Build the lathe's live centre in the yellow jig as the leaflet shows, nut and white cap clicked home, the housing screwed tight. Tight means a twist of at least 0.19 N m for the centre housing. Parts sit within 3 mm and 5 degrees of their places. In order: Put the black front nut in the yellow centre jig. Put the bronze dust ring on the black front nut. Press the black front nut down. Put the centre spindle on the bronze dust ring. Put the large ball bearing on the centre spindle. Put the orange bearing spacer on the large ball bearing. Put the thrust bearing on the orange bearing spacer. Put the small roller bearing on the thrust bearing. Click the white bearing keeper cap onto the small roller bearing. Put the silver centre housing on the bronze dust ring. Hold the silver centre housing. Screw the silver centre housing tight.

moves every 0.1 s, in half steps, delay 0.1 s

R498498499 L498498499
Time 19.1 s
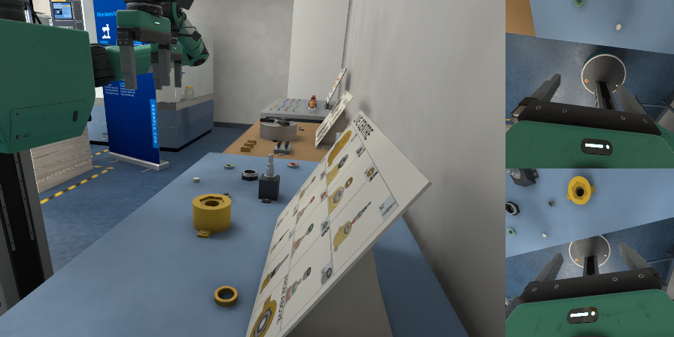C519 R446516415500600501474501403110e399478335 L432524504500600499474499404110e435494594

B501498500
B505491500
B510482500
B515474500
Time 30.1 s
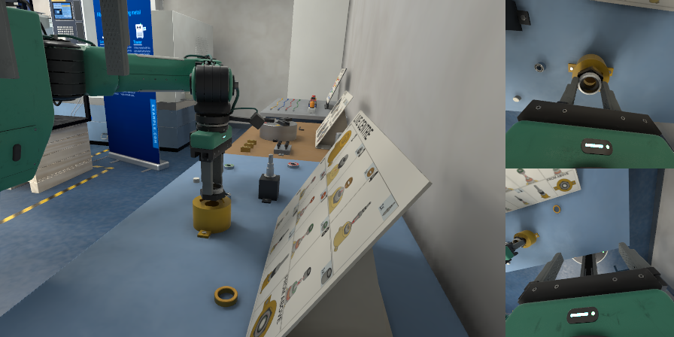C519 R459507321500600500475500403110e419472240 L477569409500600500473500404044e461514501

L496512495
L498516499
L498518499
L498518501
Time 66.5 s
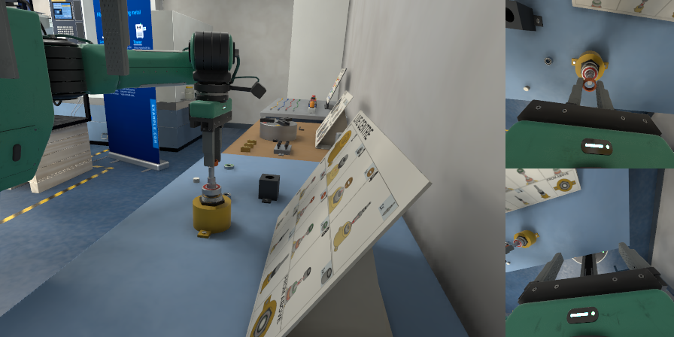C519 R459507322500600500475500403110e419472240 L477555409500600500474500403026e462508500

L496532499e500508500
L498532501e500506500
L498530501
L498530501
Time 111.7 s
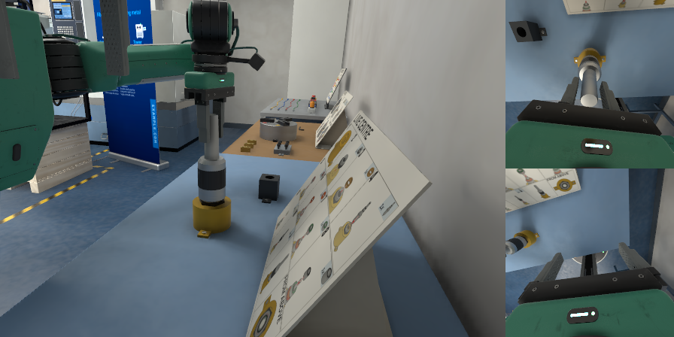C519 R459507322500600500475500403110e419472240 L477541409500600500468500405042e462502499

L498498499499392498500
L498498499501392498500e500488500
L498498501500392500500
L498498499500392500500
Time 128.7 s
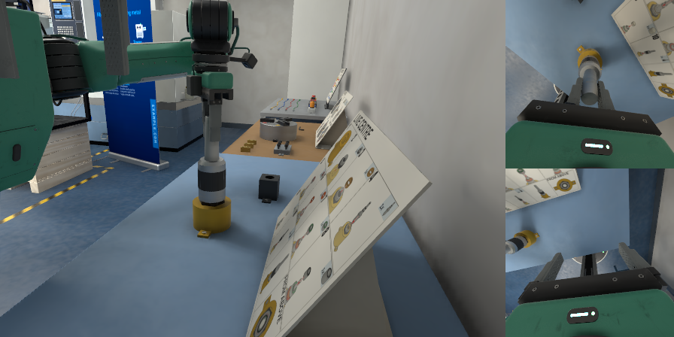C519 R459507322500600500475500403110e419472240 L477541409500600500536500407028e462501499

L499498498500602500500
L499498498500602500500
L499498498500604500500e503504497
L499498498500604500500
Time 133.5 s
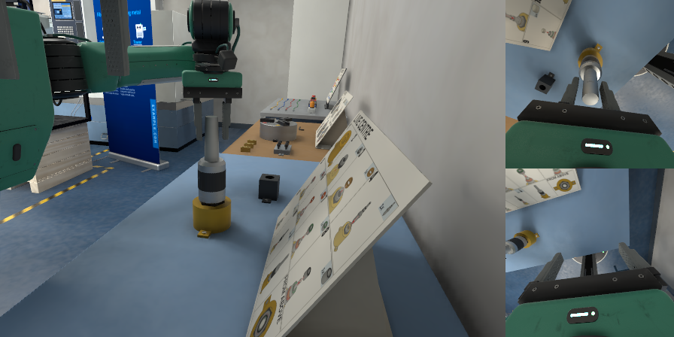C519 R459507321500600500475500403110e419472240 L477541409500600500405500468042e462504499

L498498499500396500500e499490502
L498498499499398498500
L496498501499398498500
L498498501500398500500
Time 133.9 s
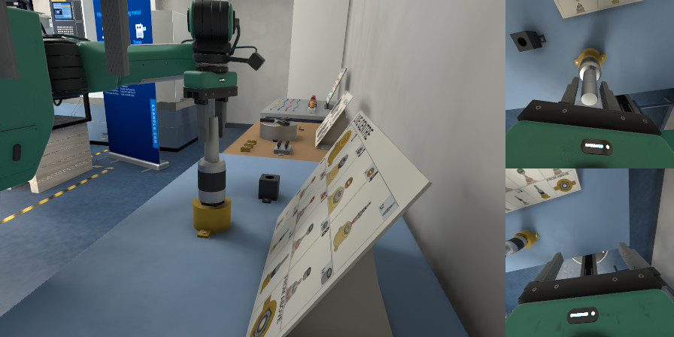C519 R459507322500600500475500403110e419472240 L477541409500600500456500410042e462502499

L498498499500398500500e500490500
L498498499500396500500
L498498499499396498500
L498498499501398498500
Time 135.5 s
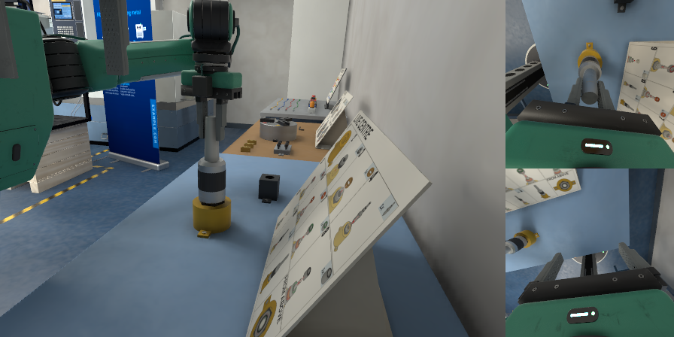C519 R459507322500600500475500403110e419472240 L477541409500600500591500460028e461499500

L499498498500600500500e502502499
L499498498501604502500
L499498498501602502500
L499498498500604500500
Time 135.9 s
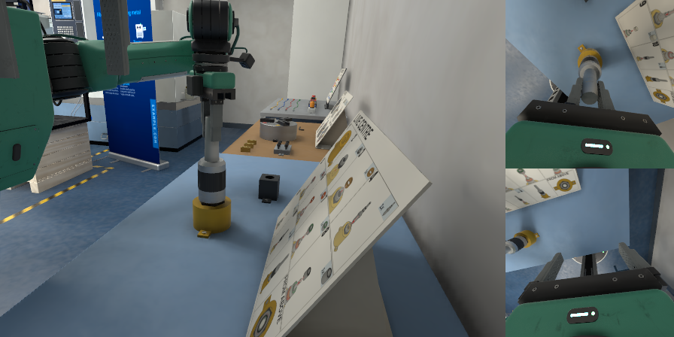C519 R459507322500600500475500403110e419472240 L477541409500600500545500411028e461500499

L499498498500604500500
L499498498500602500500e503504497
L499498498500602500500
L499498498500604500500
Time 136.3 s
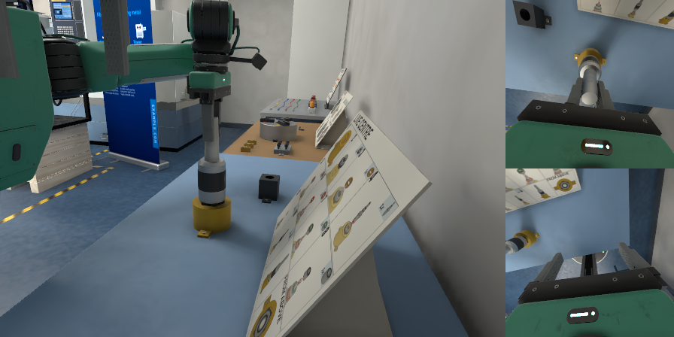C519 R459507322500600500475500403110e419472240 L477541409500600500469500405028e462502499

L499498498501604502500
L499498498501604502500e504508499
L499498498498604501500
L498498499498602501500
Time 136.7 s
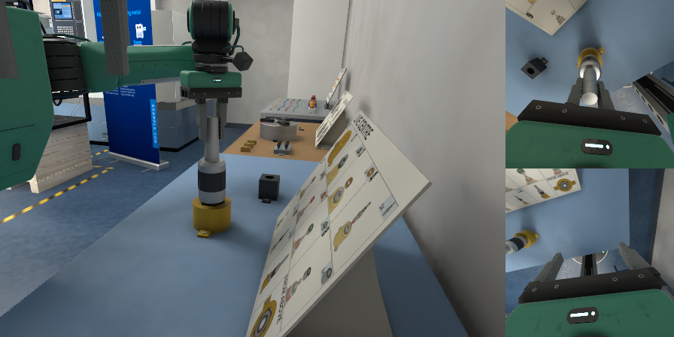C519 R459507322500600500475500403110e419472240 L477541409500600501411500455028e463504499

L498498499499604502500e503504495
L499498498501604502500
L498498499501602502500
L498498499501602502500
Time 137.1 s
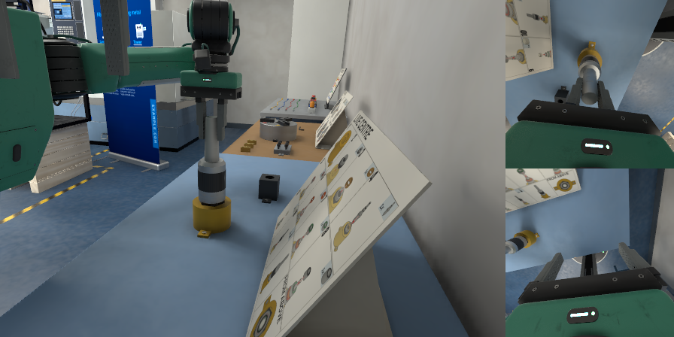C519 R459507322500600500475500403110e419472240 L477541409500600500408500540028e463506499

L498498499501602502500e503502497
L498498499501602502500
L498498499501604502500
L498496499501602502500
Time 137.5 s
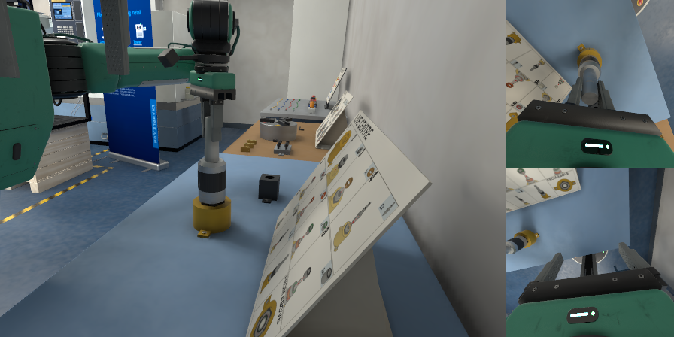C519 R459507322500600500475500403110e419472240 L477541409500600500463500593028e463507499

L498496499500602500500
L498496499500604500500
L499496498500604500500e503504497
L498496499500602500500
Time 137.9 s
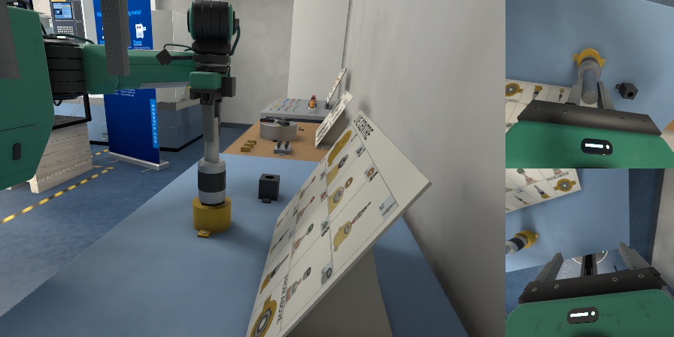C519 R459507322500600500475500403110e419472240 L477541409500600500530500595028e464509498

L498496499500604500500
L498498499500600500500
L498498499500564500500
L498498501500524500500
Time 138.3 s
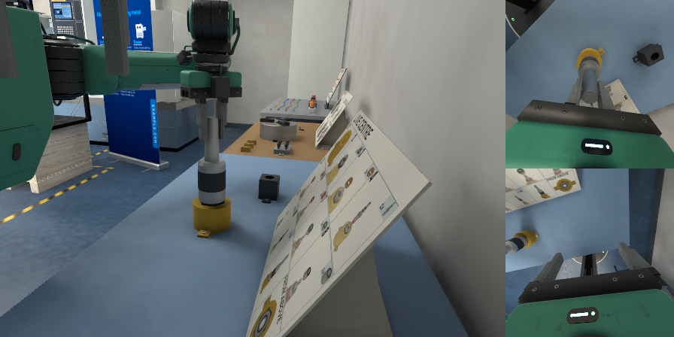C519 R459507322500600500475500403110e419472240 L477541409500600500587500549028e464510498

hold
hold
L498498501500502500524
hold
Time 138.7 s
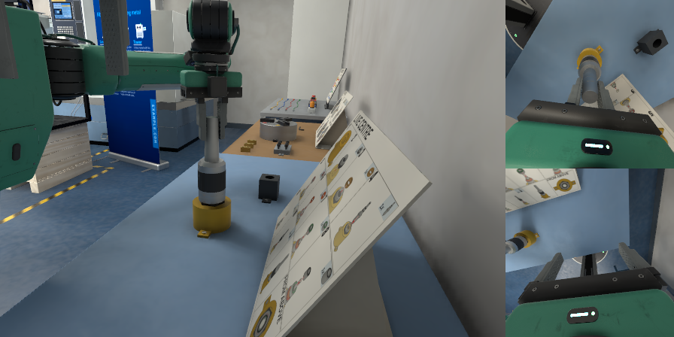C519 R459507321500600500475500403110e419472240 L477541409500600500591500541028e464511498

hold
hold
L498496499
L498478499
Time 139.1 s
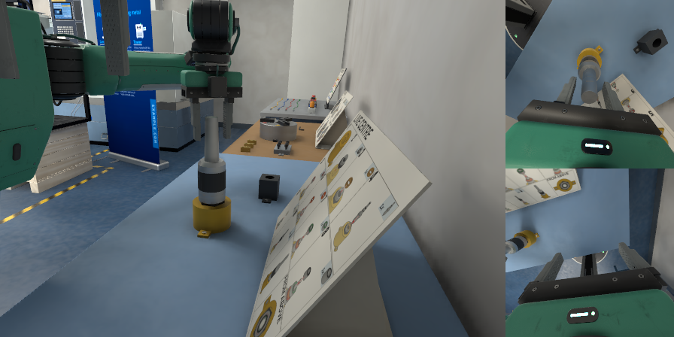C519 R459507322500600500475500403110e419472240 L477541409500600500591500541052e464511498

Re500502500 L498458499e506478492
L498436499e509468487
Re506508500 L497420503e508466485
L501424520500492500500e493464504
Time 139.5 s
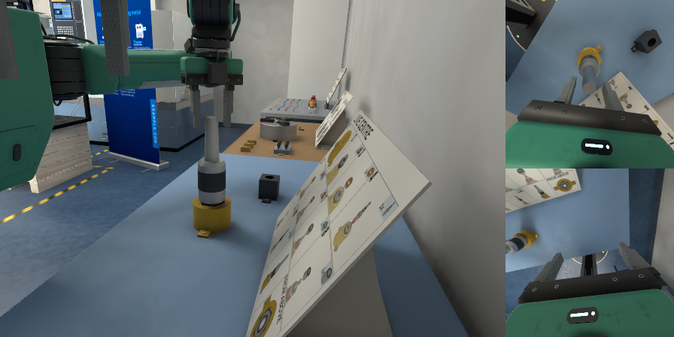C519 R459507322500600500475500403110e419471240 L477533409500600500591500540052e465506497

L510438543502484499500e472460526
L515458569500476500500e454478544
L516476583500472500500
L517488578500474500500
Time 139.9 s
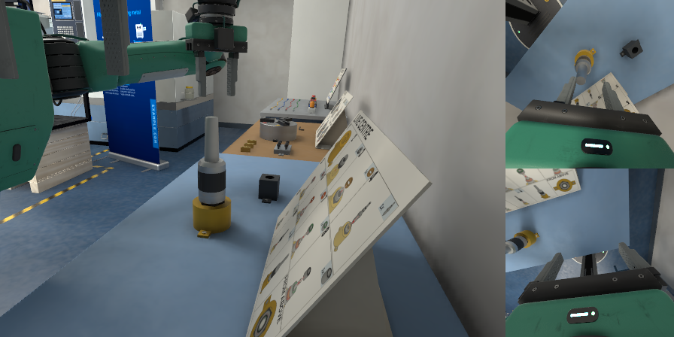C519 R459507321500600500475500403110e419472240 L479519418500600500587500550052e459499502

L514492560500478500500
L509492539502484499500
L504494522502490499500
L501496510
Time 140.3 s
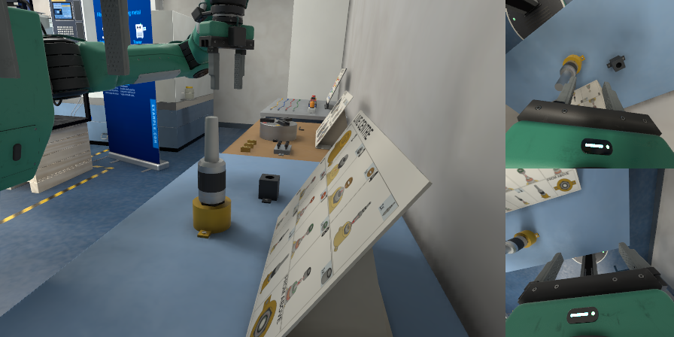C519 R459507322500600500475500403110e419472240 L483517432500600500577500564052e450502510

hold
hold
hold
hold
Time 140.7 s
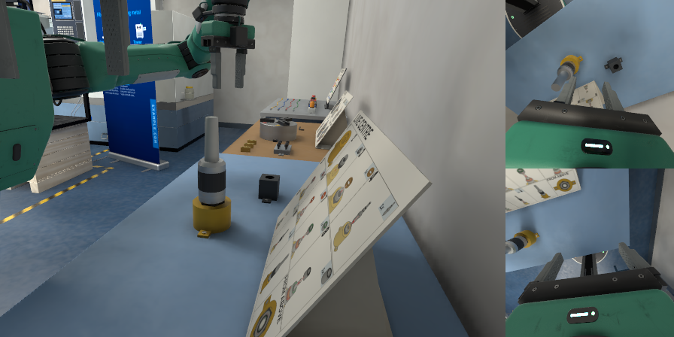C519 R459507322500600500475500403110e419472240 L483517433500600500576500565052e449502510

hold
hold
hold
hold
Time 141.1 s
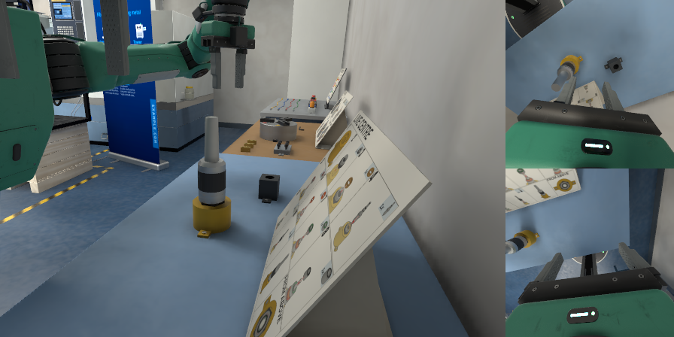C519 R459507322500600500475500403110e420472240 L483517433500600500576500565052e449502510

hold
hold
hold
hold
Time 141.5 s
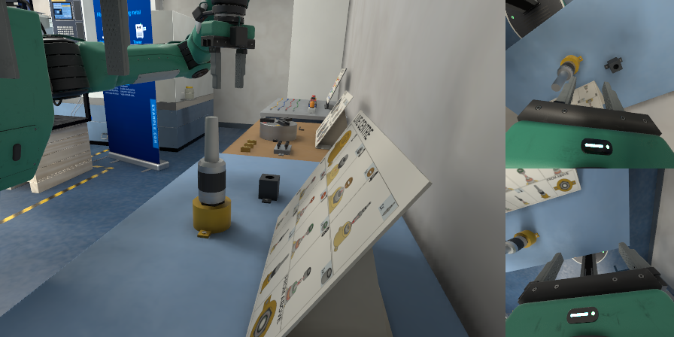C519 R459507322500600500475500403110e420472240 L483517433500600500576500565052e449502510

done
